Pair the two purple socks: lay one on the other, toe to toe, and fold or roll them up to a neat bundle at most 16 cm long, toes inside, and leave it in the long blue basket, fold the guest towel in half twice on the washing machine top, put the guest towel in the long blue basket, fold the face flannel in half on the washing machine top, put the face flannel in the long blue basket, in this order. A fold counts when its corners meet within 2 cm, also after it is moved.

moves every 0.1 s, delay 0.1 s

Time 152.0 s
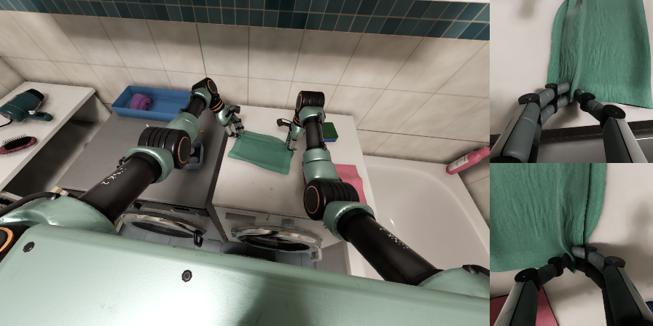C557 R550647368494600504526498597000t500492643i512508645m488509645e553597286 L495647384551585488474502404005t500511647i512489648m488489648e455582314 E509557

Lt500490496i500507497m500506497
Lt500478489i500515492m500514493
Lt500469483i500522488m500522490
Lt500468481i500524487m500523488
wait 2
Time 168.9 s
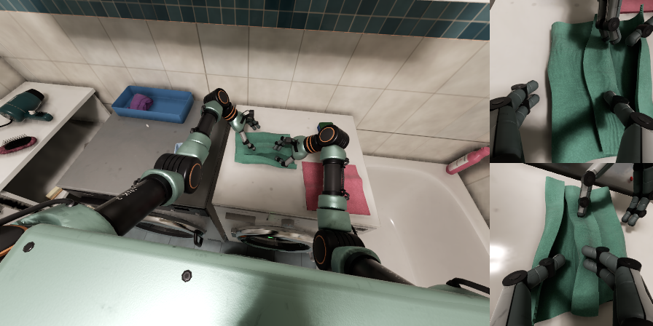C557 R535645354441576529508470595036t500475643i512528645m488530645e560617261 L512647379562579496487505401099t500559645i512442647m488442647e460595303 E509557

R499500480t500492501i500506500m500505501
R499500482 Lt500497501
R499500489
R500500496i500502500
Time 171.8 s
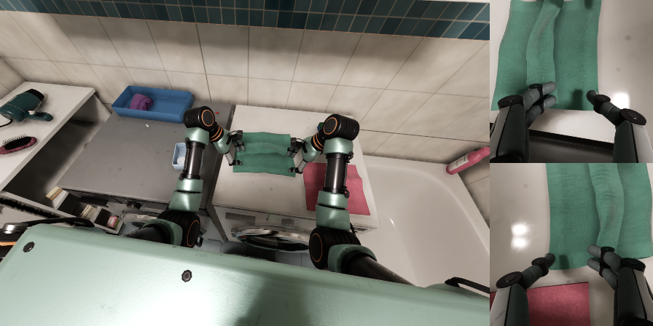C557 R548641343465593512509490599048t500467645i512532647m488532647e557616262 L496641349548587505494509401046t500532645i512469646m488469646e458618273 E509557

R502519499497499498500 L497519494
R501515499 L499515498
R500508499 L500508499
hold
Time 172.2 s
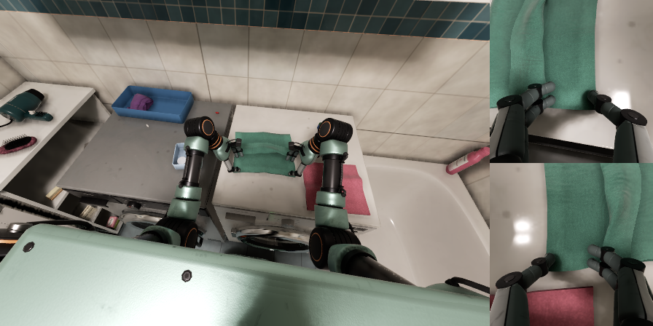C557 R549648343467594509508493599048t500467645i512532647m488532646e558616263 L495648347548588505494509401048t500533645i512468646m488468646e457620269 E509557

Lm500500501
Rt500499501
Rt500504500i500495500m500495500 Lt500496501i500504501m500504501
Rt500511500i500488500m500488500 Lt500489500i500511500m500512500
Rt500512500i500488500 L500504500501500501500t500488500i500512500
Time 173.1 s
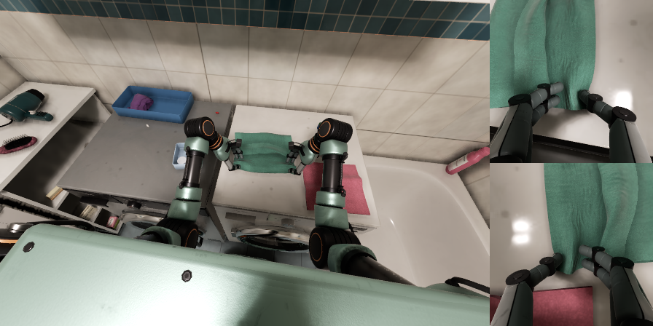C557 R549648343468594510508492599023t500480645i512518647m488522646e557616262 L495648348547588507494511401024t500520645i512481647m488476647e457620268 E509557

Rt500505499i500495499m500496499 L500503498501500500500t500489496i500509497m500511497
R500503499501500500500t500515494i500488495m500486496 L500503499501500500500t500479491i500516494m500520494
Rt500523488i500481491m500477492 L501503499501500500500t500474487i500521491m500525491
R499503498501500500500t500522488i500481491m500478492 L500502498502500500500m500520493
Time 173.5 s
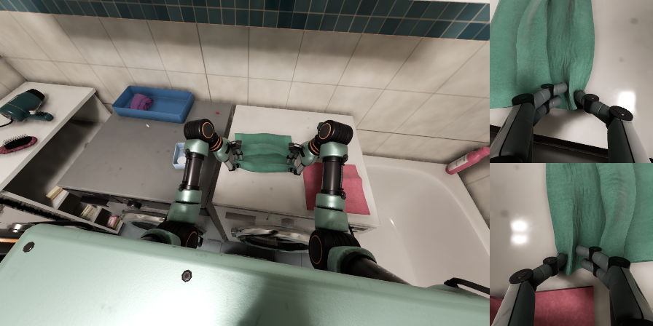C557 R549648343468594512508490599012t500486644i512513646m488519645e557617261 L495648348548587510494514401008t500510642i512489644m488481645e457620267 E509557

Rt500515492i500486494m500486495 Lt500485493i500514495m500514496
Rt500512495i500488496m500491498 Lt500488495i500512496m500510498
R500501499t500509496i500490497m500493498 Lt500491496i500510497m500507498
R500501499t500515492i500486494m500488496 Lt500484491i500516493m500513495
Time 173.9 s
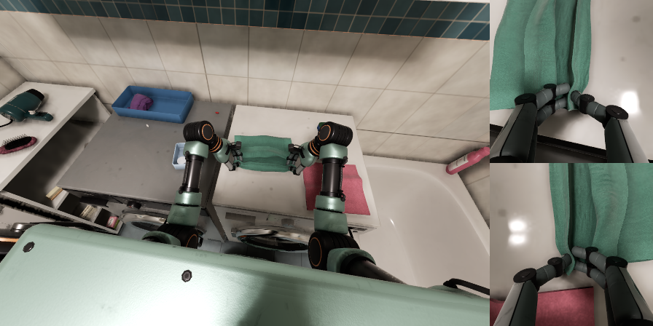C557 R549648343468594513508489599000t500493641i512509644m488510643e557617260 L495648347548587512494516402000t500507642i512490645m488489644e458621265 E509557

Rt500518491i500484493m500486495 Lt500482490i500518492m500515494
Rt500518490
Ri500483493m500486494 Lt500481490i500518492
Rt500519489i500483492m500485494 Lt500481489m500515493
Li500519491
Ri500483492 Lm500516493
R500500498 L500501499
R500498498 L500498499
R499487498503500502500 L500487499501501499500
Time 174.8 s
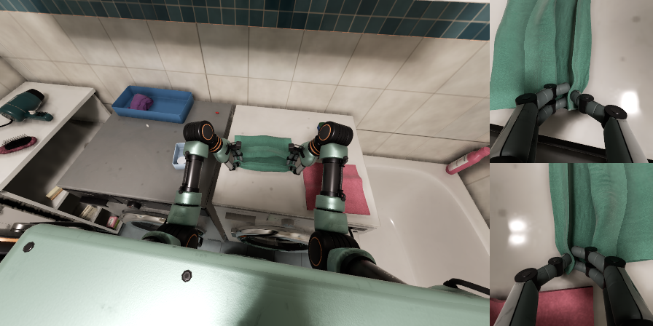C557 R549648343468594513508489599000t500493642i512508645m488509644e557617260 L495648347548587512494516402000t500506642i512490645m488489644e458621265 E509557

R499471498507499505500i500482492 L500471500505502497500t500481489
R500460497510499508500 L499459500508503496500
R500456497512499509500m500485493 L499456499508503496500
R500457495511498509500t500520489 L498456498508503496500
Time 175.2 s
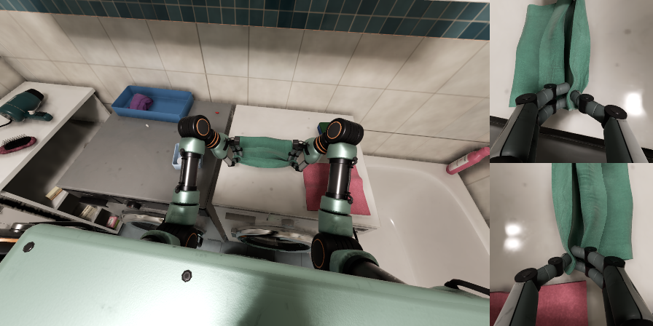C557 R548638342462590521508481598000t500493642i512507645m488508644e560618258 L495638347551585516493523403000t500506642i512490645m488490644e457621265 E509557

R499456494510498509500 L498456496507503495500i500520491
R498454491509498509500 L497455493506504494500
R497453487509498508500i500482491 L496454490506504493500
R497454484508498508500m500484493 L496453486505504492500
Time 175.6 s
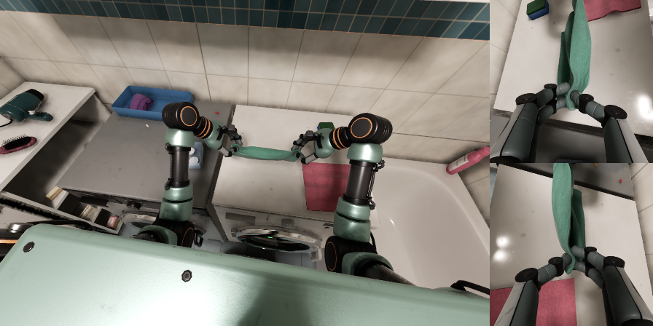C557 R548619340450580533509467594000t500493642i512508645m488508644e568618257 L494619346557579522490533406000t500506642i512490645m488490644e453620269 E509557

R496454481506497508500 L496453483504504492500
R496454480505497508500 L495455482504505492500
R496453480505497507500t500520488i500481491m500484492 L495454481503505492500
R496455480505497507500 L495455481502505492500
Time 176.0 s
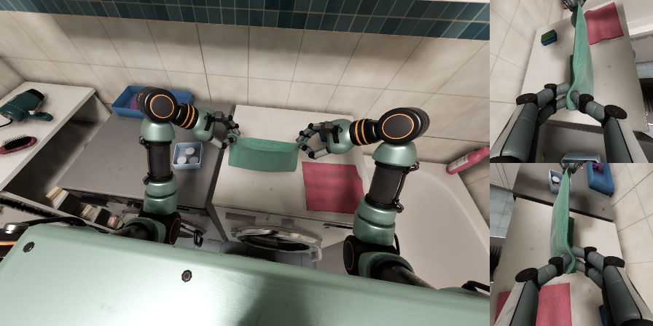C557 R546599333440570539510459591000t500493642i512508645m488508645e579617257 L493599340567570524489541410000t500506642i512490646m488490644e443618275 E509557

R496456480505497507500 L495455482502504492500t500481489
R496456481503498507500t500521488 L496456482501504492500
R496457482501498507500 L497457482500504493500
R497458483499497506500 L497458484498503495500
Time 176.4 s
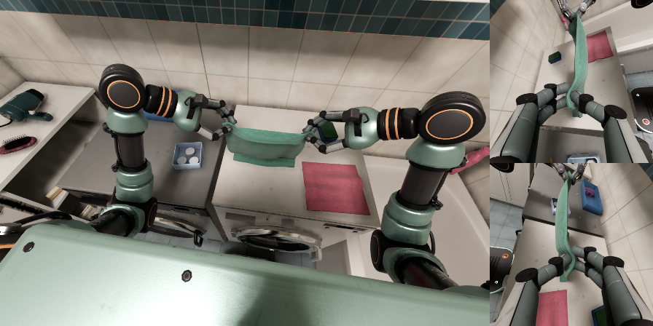C557 R544579325433562541512454588000t500493642i512507645m488508645e594610260 L491579332576562522488545412000t500506642i512490646m488490644e427611284 E509557

R498459484497497506500 L497459485495503496500
R498460485495498506500 L498460485494503496500
R498460485494498505500 L498460484494502496500
R498469488496498504500 L498470488495501497500
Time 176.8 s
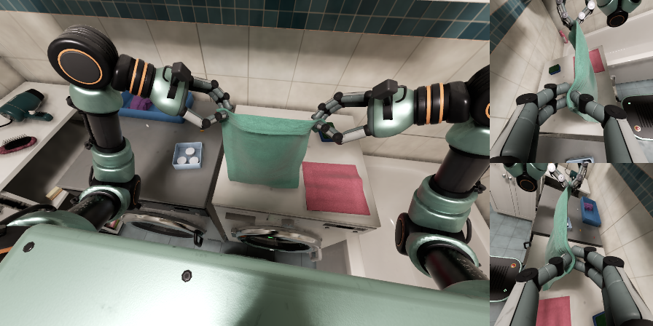C557 R543562318427557536512459590000t500493643i512507645m488508645e604600267 L490562326580558515488541410000t500506642i512490646m488490644e419601295 E509557

R499486493 L498486494
hold
hold
hold
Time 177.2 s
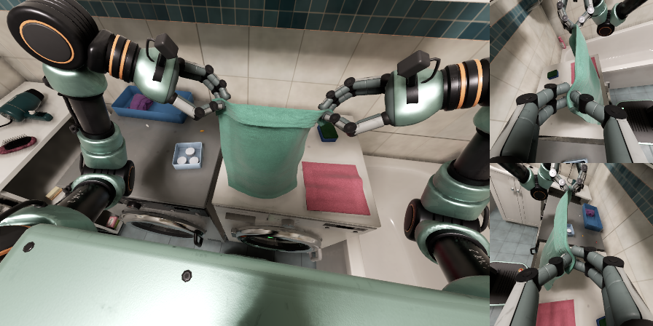C557 R543554315424556533512463592000t500493643i512507645m488508645e606594272 L490554322582556512488537408000t500506642i512490646m488490644e418595300 E509557

hold
hold
hold
hold
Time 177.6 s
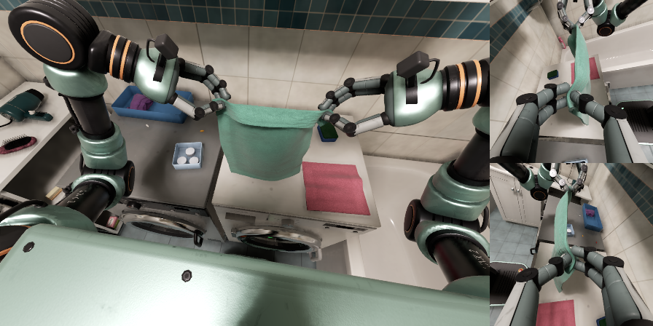C557 R543554315424556533512463592000t500493643i512507646m488508645e606594271 L490554323582556512488537408000t500506642i512490646m488490644e418595299 E509557

hold
hold
hold
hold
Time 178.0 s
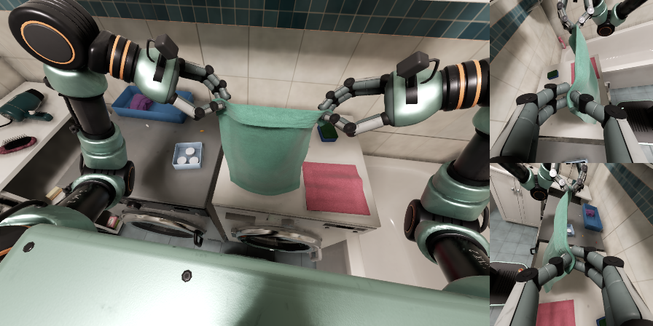C557 R543554315424556533512463592000t500493643i512507645m488508645e606594271 L490554323582556512488537408000t500506642i512490646m488490644e418595299 E509557

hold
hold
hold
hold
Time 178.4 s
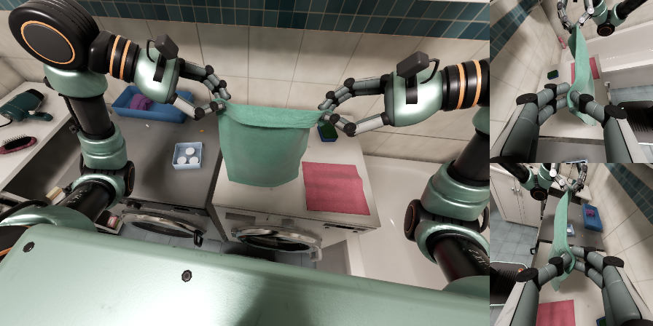C557 R543554315424556533512463592000t500493643i512507646m488508645e606594271 L490554323582556512488537408000t500506642i512490646m488490644e418595299 E509557

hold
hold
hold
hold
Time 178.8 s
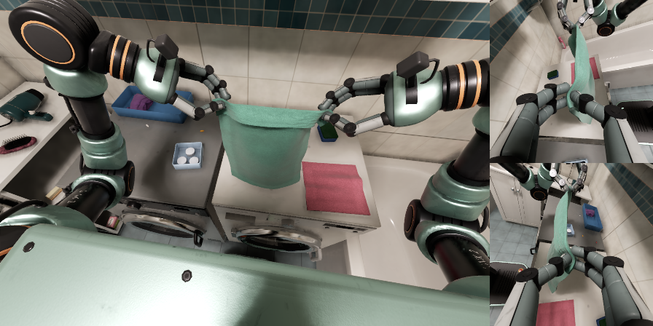C557 R543554315424556533512463592000t500493643i512507645m488508645e606594271 L490554323582556512488537408000t500506642i512490646m488490644e418595299 E509557

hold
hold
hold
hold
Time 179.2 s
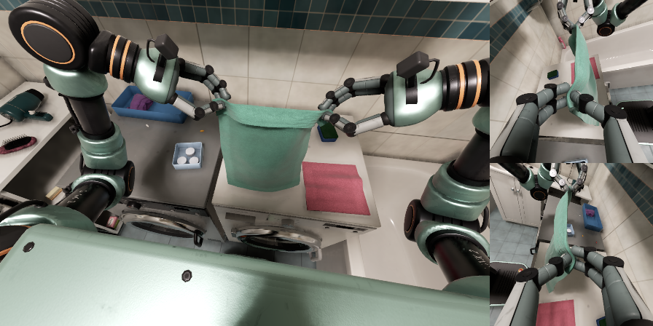C557 R543554315424556533512463592000t500493643i512507645m488508645e606594271 L490554323582556512488537408000t500506642i512490646m488490644e418595299 E509557

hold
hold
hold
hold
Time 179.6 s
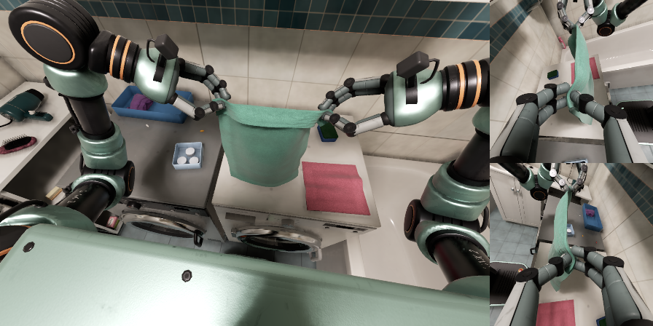C557 R543554315424556533512463592000t500493643i512507645m488508645e606594271 L490554323582556512488537408000t500506642i512490646m488490644e418595299 E509557

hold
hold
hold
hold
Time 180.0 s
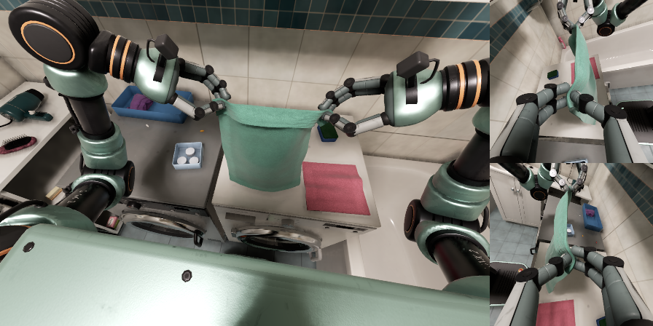C557 R543554315424556533512463592000t500493643i512507645m488508645e606594271 L490554323582556512488537408000t500506642i512490646m488490644e418595299 E509557

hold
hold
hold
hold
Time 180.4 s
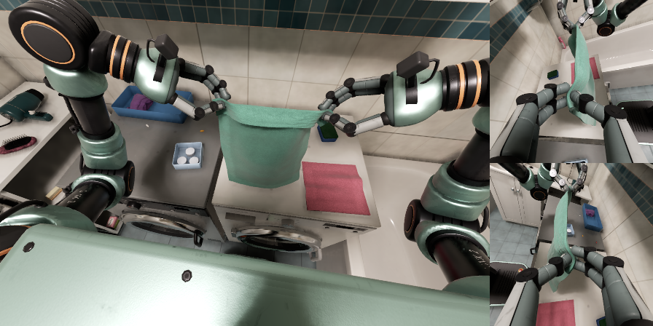C557 R543554315424556533512463592000t500493643i512507645m488508645e606594271 L490554323582556512488537408000t500506642i512490646m488490644e418595299 E509557

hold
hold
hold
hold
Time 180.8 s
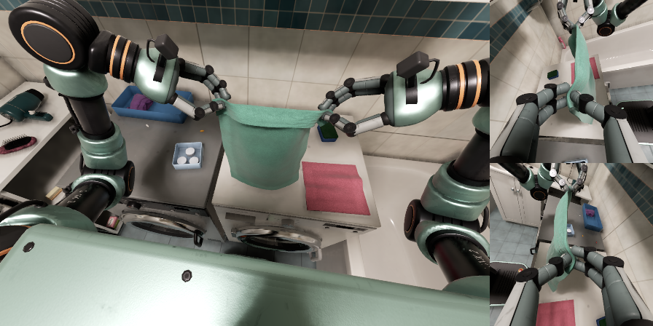C557 R543554315424556533512463592000t500493643i512507645m488508645e606594271 L490554323582556512488537408000t500506642i512490646m488490644e418595299 E509557

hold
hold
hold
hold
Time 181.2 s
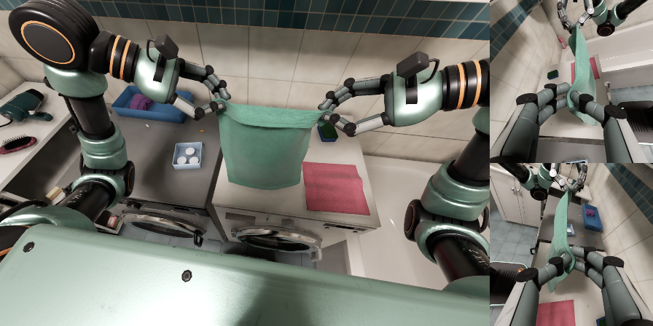C557 R543554315424556533512463592000t500493643i512507645m488508645e606594271 L490554323582556512488537408000t500506642i512490646m488490644e418595299 E509557

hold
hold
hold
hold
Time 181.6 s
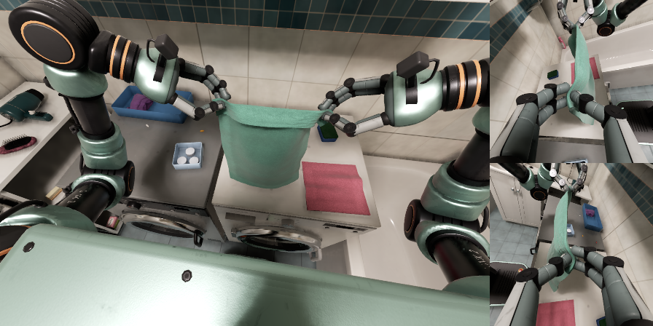C557 R543554315424556533512463592000t500493643i512507645m488508645e606594271 L490554323582556512488537408000t500506642i512490646m488490644e418595299 E509557

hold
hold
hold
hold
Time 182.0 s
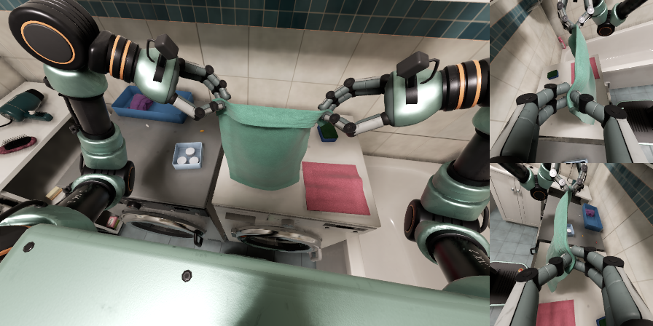C557 R543554315424556533512463592000t500493643i512507645m488508645e606594271 L490554323582556512488537408000t500506642i512490646m488490644e418595299 E509557

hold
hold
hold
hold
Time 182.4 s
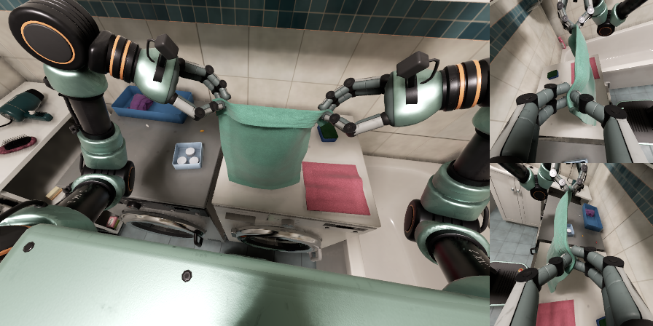C557 R543554315424556533512463592000t500493643i512507645m488508645e606594271 L490554323582556512488537408000t500506642i512490646m488490644e418595299 E509557

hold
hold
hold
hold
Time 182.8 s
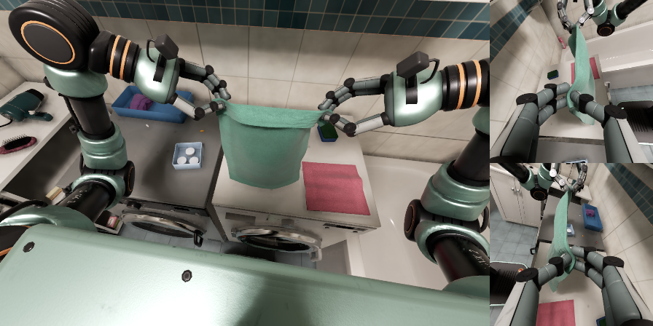C557 R543554315424556533512463592000t500493643i512507645m488508645e606594271 L490554323582556512488537408000t500506642i512490646m488490644e418595299 E509557

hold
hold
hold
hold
